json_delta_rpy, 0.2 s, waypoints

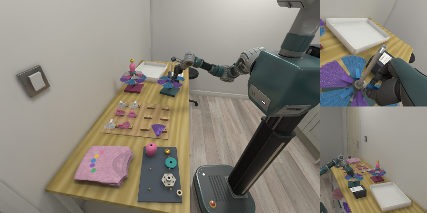R 371 -546 135, 23 -4 -97, 9 -99 6, 0, tips 16 37 124, 16 58 125, 7 44 65, -10 42 58, -22 41 53. Base. Camera 555 506 634, -6 -80 -60, -100 5 2

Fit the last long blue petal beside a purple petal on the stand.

{"arm": {"position": {"x": 3.2, "y": 0.6, "z": -1.9}, "rotation": {"roll": -0.1, "pitch": 1.2, "yaw": 0.6}, "thumb": {"thumb_x": 1.0, "thumb_y": 6.0, "thumb_z": -2.0}, "index": {"index_x": 0.8, "index_y": -5.3, "index_z": -1.7}, "middle": {"middle_x": 0.0, "middle_y": 0.0, "middle_z": 0.8}, "ring": {"ring_x": 0.0, "ring_y": -0.8, "ring_z": 0.8}, "little": {"little_x": 0.1, "little_y": 0.0, "little_z": 0.0}}}
